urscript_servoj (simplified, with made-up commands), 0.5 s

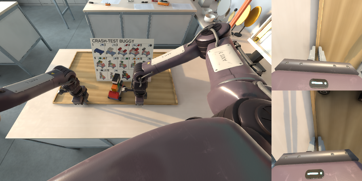R joints 89 40 -125 104 -56 -8 87, 411 -191 22, -1 1 -100, 90 -43 -1, 10. L joints 84 15 -119 61 -60 9 24, 566 133 21, 0 0 -100, 90 -43 0, 10. Torso joints 884. Base. Head -25 57. Camera 120 -29 682, 50 -23 -84, -42 -91 0
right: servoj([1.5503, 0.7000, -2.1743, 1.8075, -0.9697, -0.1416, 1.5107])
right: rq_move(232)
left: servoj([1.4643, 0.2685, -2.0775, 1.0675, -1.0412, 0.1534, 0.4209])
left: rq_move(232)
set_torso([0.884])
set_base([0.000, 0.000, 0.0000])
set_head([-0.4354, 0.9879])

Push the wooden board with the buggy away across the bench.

right: servoj([1.5496, 0.6973, -2.1744, 1.7931, -0.9672, -0.1414, 1.5013])
right: rq_move(186)
left: servoj([1.4660, 0.2602, -2.0749, 1.0592, -1.0388, 0.1522, 0.4223])
left: rq_move(186)
set_base([0.000, 0.000, 0.0001])
